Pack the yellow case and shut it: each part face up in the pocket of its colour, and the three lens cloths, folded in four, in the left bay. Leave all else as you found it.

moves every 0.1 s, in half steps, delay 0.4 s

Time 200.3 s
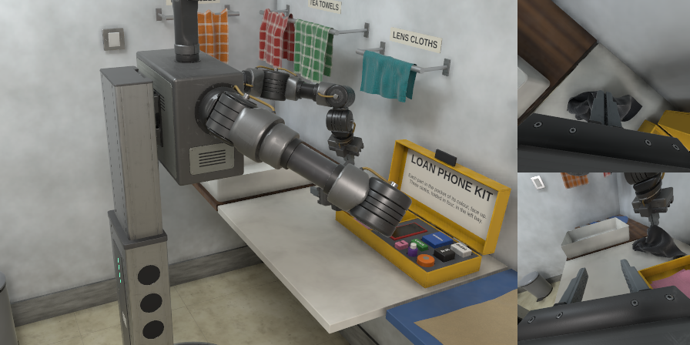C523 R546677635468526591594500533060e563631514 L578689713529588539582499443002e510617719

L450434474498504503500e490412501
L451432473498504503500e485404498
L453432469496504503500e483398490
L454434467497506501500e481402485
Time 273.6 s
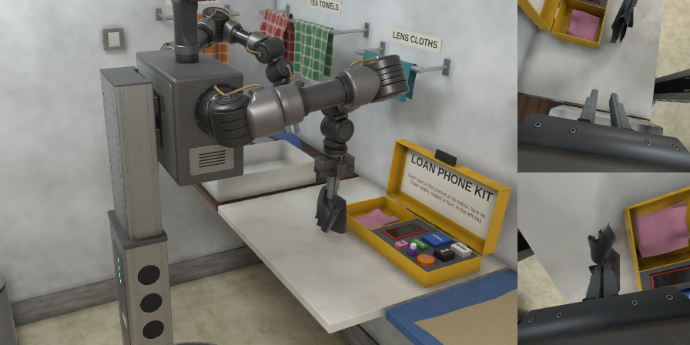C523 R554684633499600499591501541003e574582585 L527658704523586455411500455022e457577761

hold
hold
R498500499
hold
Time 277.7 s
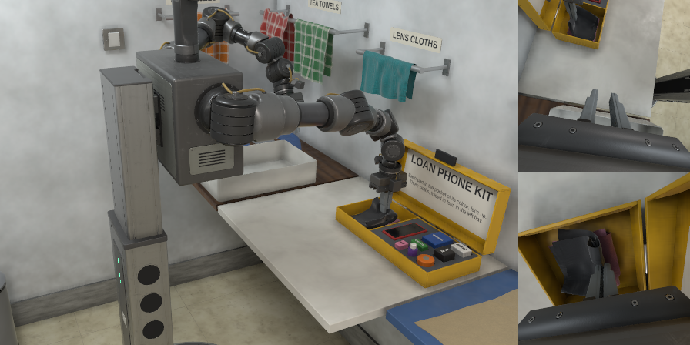C523 R600707656499600500589501545003e560612614 L527658704523586455411500455022e457576761

hold
R501500498
hold
hold
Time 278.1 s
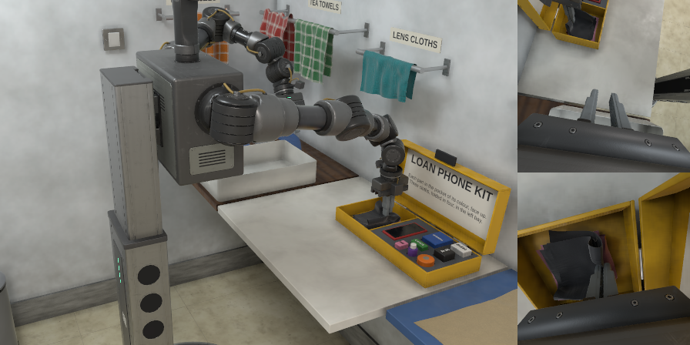C523 R602710657502600501589497545003e558616615 L527658704523586455411500455022e457576761

R500500500500500500519
hold
hold
hold
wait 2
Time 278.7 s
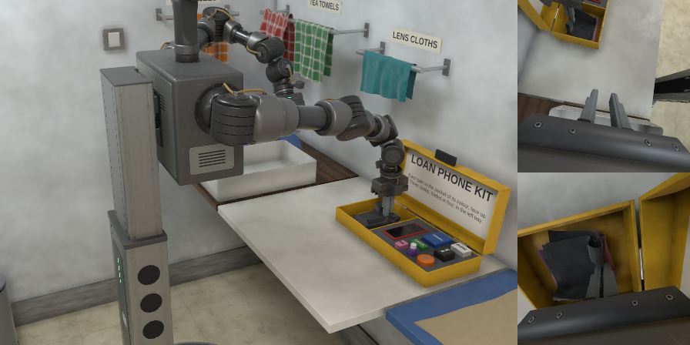C523 R602710657503600502589497545003e559616615 L527658704523586455411500455022e457576761

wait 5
R508500502503500495500
R517496507507500488500
R524484511509500480500e530480464
R523472513511500476500e536476452
R512462507510500483500e536468452
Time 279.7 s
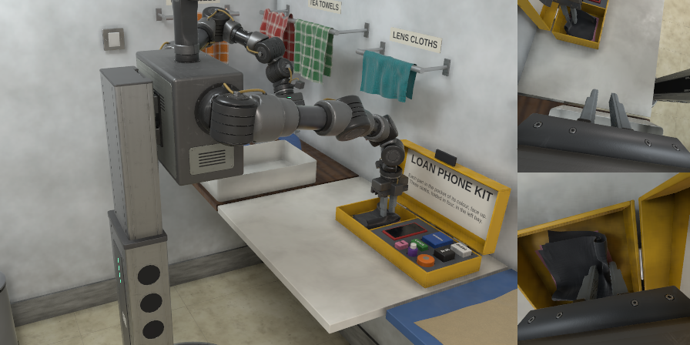C523 R602710657503600502589497545022e559616615 L527658704523586455411500455022e457576761

R498458499506500490500e529458457
R488456493503500495500
R483458493502500497500
R479464488
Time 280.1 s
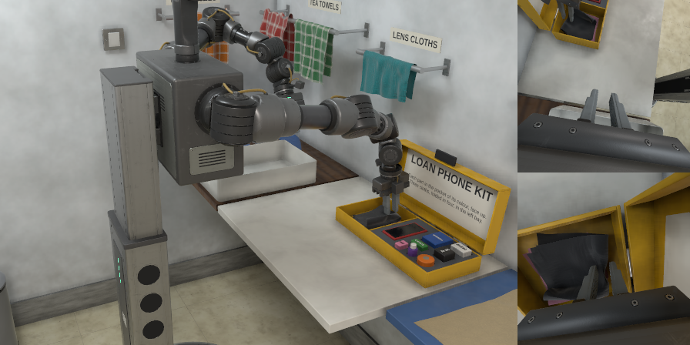C523 R606708659515599507588484545022e564612608 L527658704523586455411500455022e457577761

R470472483498500503500
R467474481497500505500
R466474483496500507500
R464474482496500507500
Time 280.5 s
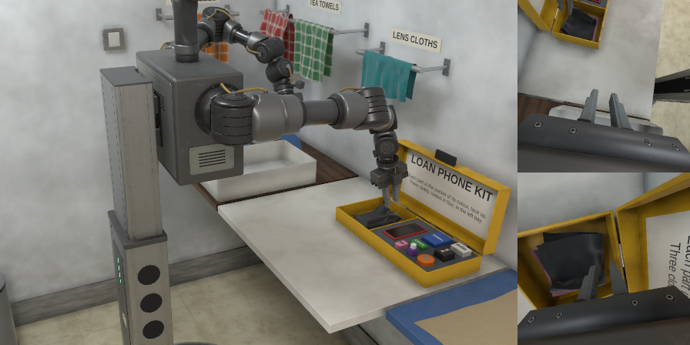C523 R605699659520597510587477544022e569604601 L527658704523586455411500455022e457576761

R464476482496500507500
R466476483497500505500
R466476483496500507500
R474482485
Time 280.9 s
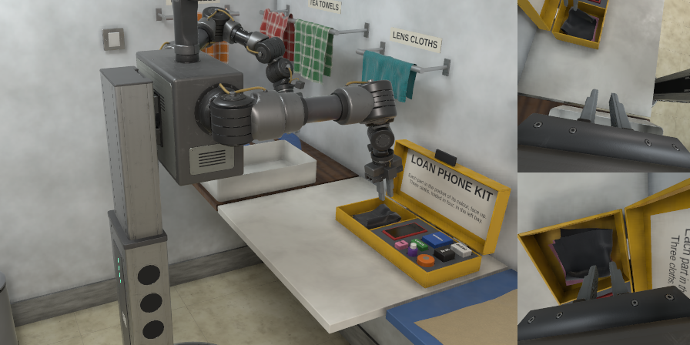C523 R599693655518598509587480544022e572599596 L527658704523586455411500455022e457576761

R483486490498500503500
R490494494
hold
R500500500
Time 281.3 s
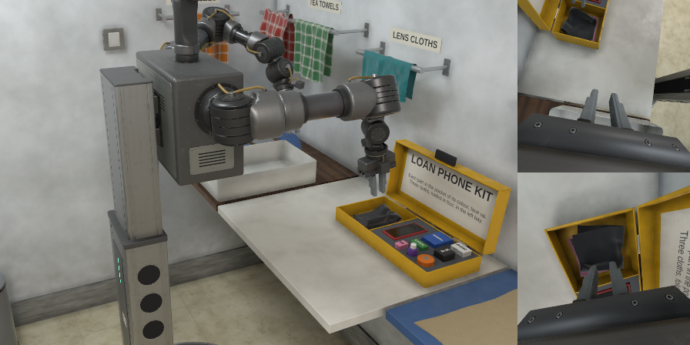C523 R591688652514599507588485545022e573594592 L527658704523586455411500455022e457576761

hold
hold
hold
R497488496506500506500 L507494504495498497503
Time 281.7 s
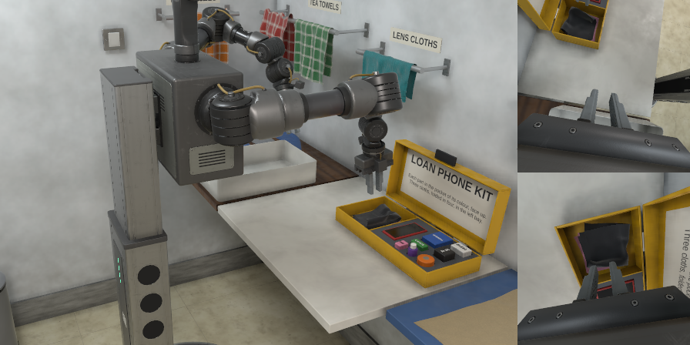C523 R589687650512599506588486545022e574593591 L527658704523586455411500455022e457576761

R494474494512498511500 L514486508488496493500
R493458492518498517500 L523478513481496489500
R492448491523498520500 L527472513476496486500
R492442489527498522500 L530470517474494485500
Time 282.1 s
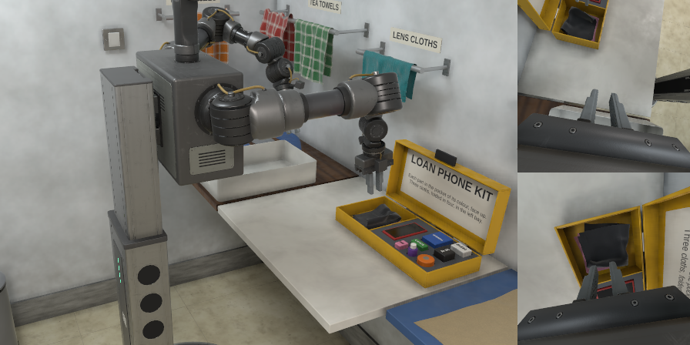C523 R589686650512599506588486545022e573593591 L527658704523586455411500455022e457576761

R491440488527498522500 L531470518472492484500
R491440488526498524500 L531470518472494484500
R490440490526498524500 L530470519472494484500
R493440492527496522500 L531468518474494485500
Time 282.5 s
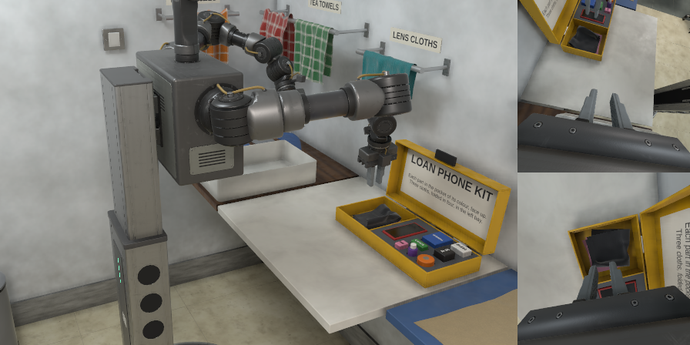C523 R588678649500598520589491544022e577590580 L532653707531577444412500452025e453580764

R495440493527496522500 L532468516475494484500
R498440495528498520500 L532470516477494485500
R501442498529500518500 L531472515478494486500
R505444503530502517500 L530474512480496486500e502518501
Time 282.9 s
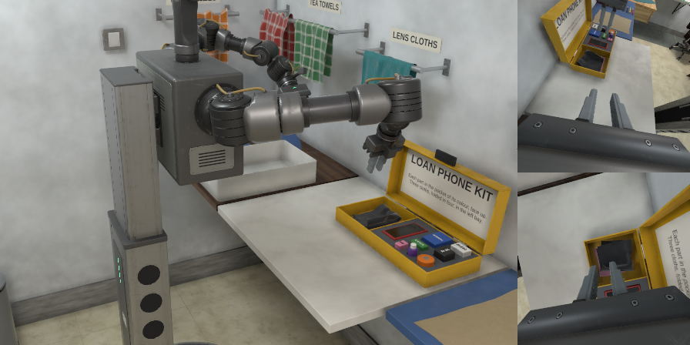C523 R586665647485592537589497545022e579589564 L538647711541561432415500448025e447587766

R509444505530502517500 L530474512480496486500
R510442506531502515500 L533476511482496487500
R510440506532502516500 L533474511482494487500
R510442506531502515500 L533474511482494487500
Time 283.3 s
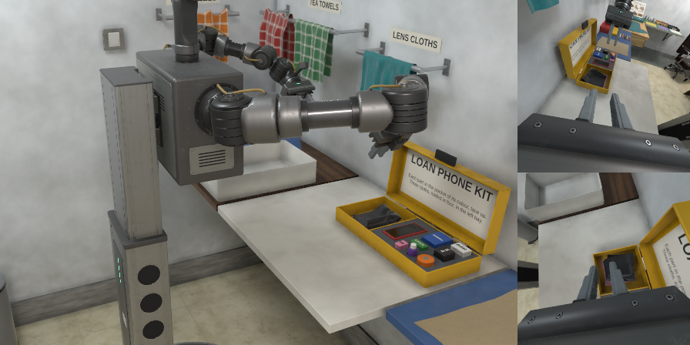C523 R586653646473580554589500545022e579590552 L545641714549545426417500445025e445592767

R511440504531500515500 L533474511480496486500
R510440506531500515500 L531476510483496486500
R515442506532502516500 L531476510483496486500
R516446509532502516500 L532476509482496487500
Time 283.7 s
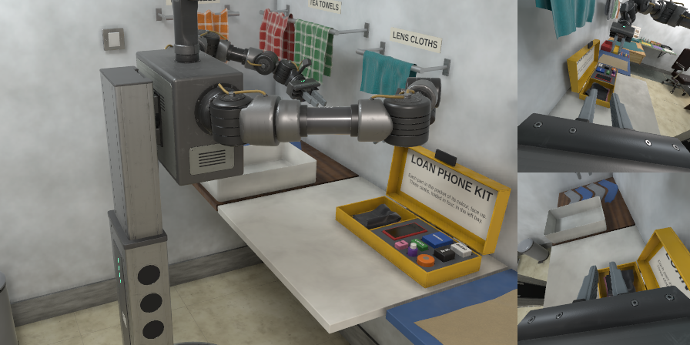C523 R588641647466563570590500544022e579594543 L551636716555531422418500442025e447597767

R523450513531502515500 L537478507480496486500
R540456527529502514500 L549476507482494487500
R559462542530504512500 L562476508484494488500
R569470553530504512500 L570476507486496488500
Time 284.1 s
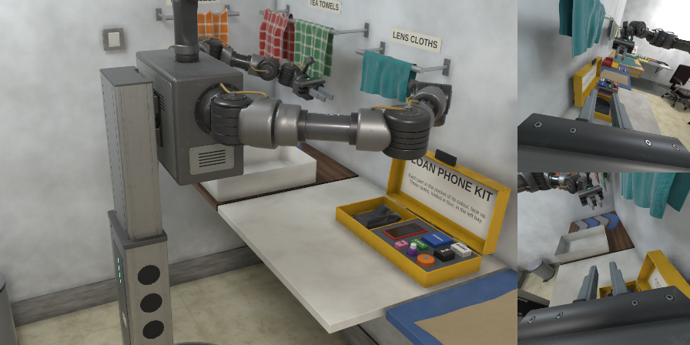C523 R590629648461542582590500543022e578599538 L558630719559515421420500440025e449603766

R569478553527504513500 L569480504488496489500
R556482543522504510500 L555482501489496491500
R539488529515504506500 L537488500492496493500
R519492515508502502500 L517492498
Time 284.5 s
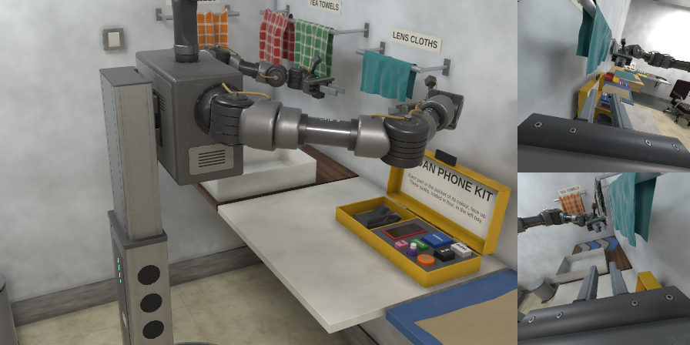C523 R599620654459521589591500542022e579605542 L568625720562500422422500438025e456610764

hold
L500498500498500499500
hold
L500500500
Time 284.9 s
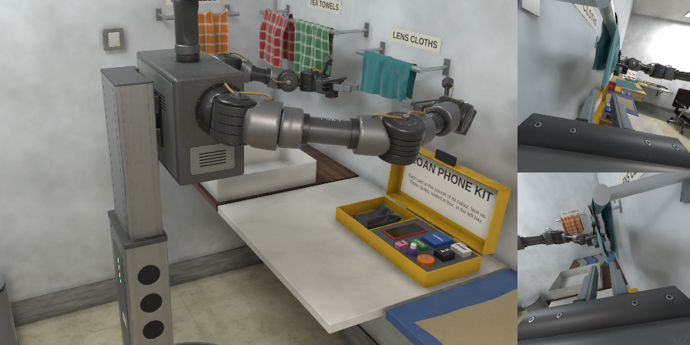C523 R610618662460506592592500540022e580608556 L579623721564492423423500436025e466615759

hold
hold
hold
hold
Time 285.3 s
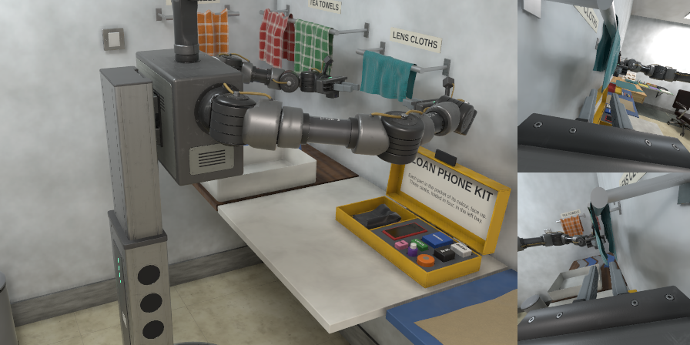C523 R610617663460505592592500540022e580609557 L579622721564491423423500436025e467616759

R499500506 L506500494
R497500514 L510498487
R493502524 L516498479
R491502529 L517496478
R487502532 L521498475
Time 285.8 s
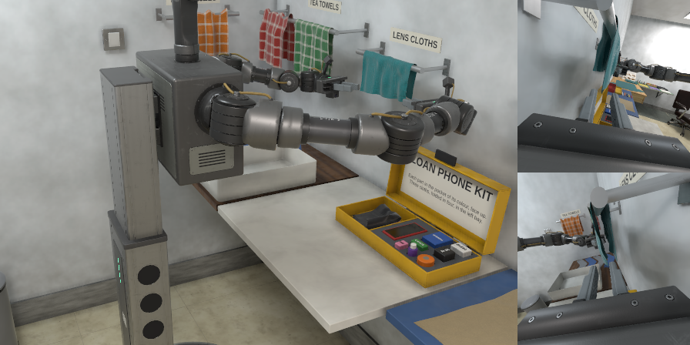C523 R610617663460505592592500540022e579609557 L579622721564491423423500436025e467616759

R487500532 L520496477
R489500524 L515498481
R493500517 L511498485
hold
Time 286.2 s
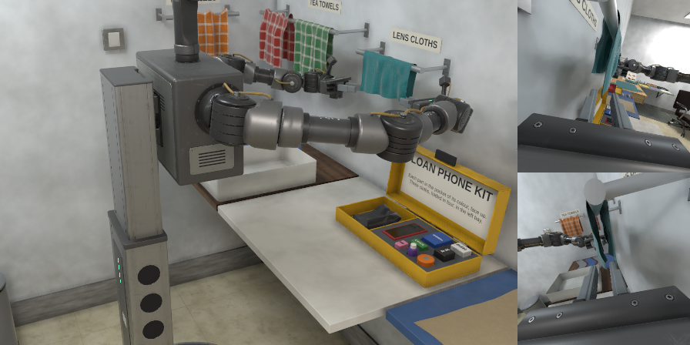C523 R609618668460505592592500540022e579609560 L582622717564491423423500436025e470616757

hold
hold
R500500500
hold
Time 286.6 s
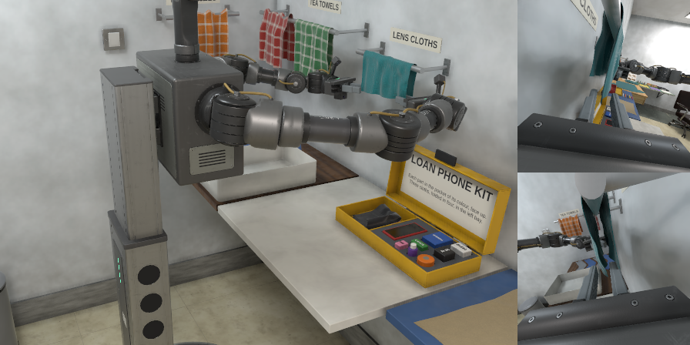C523 R607618672460505592592500540022e579609564 L585622713564491423423500436025e473616756

hold
R500500500500500500478 L500500500500500500475
hold
hold
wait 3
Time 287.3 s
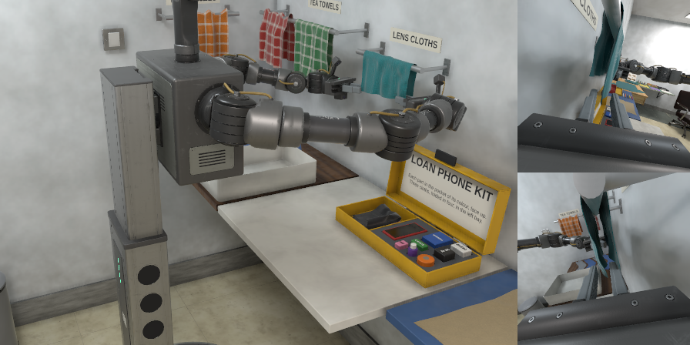C523 R607618672460505592592500540019e579609564 L585622713564491423423500436025e473616756

hold
hold
hold
hold
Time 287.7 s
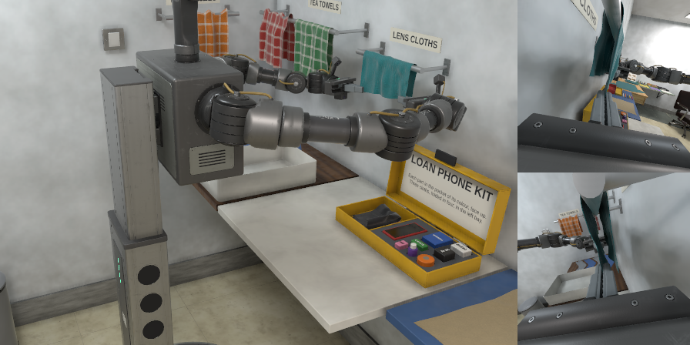C523 R607618672460505592592500540002e579609564 L585622713564491423423500436002e473616756

hold
R486498492501500503500 L486496492501502503500
R470496483500500504500 L471492486499506506500
R453492474496500507500 L454488479498510508500
R442490468495498509500 L445486471499512511500
R442490468494498515500 L445484471496512516500
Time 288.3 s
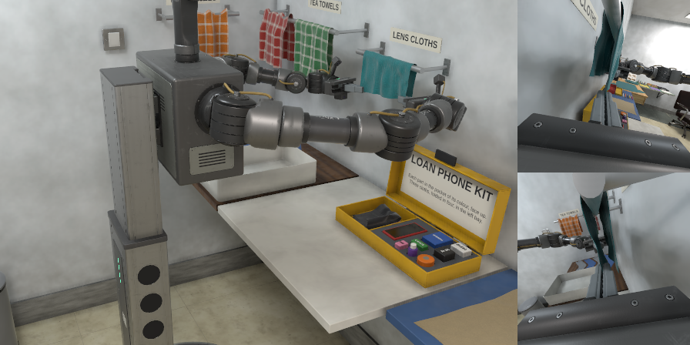C523 R607618672460505592592500540002e579609564 L585622713564491423423500436002e473616756

R451492473491498520500 L452486475493510521500
R460492477488498525500 L461490480490510526500
R465494480486498529500 L467490481488508530500
R468494480485500531500 L467490481484508532500
